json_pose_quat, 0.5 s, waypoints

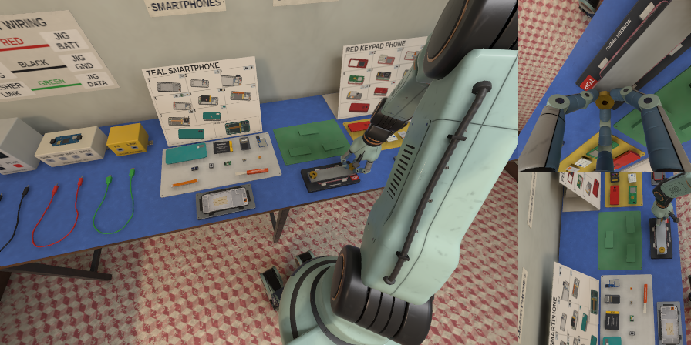R 281 -306 873, 0 -1 -100, 100 -1 0, 21, tips 0 -18 146, 17 8 146, -15 10 147. Camera 37 183 1490, 49 -21 -85, -39 -92 0
{"arm": {"position": [0.281, -0.306, 0.873], "rotation": [0.004, 0.710, 0.705, -0.002], "gripper": 0.021, "thumb": [0.000, -0.018, 0.146], "index": [0.017, 0.008, 0.146], "middle": [-0.015, 0.010, 0.147]}}

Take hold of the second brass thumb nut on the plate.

{"arm": {"rotation": [0.003, 0.982, 0.189, 0.000], "gripper": 0.006, "thumb": [0.000, -0.007, 0.141], "index": [0.002, 0.002, 0.138], "middle": [0.000, -0.001, 0.138]}}
